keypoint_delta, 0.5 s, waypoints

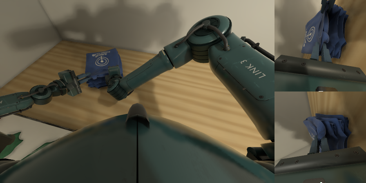R -123 393 411, -25 40 88, 6 91 -40, 7. L -255 396 384, 51 33 80, 7 91 -42, 9. Base. Head 0 54. Camera 479, 0 81 58, 100 0 0

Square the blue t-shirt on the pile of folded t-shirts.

R501496497499487507501515495 L501496499500514494498486507 B500500500
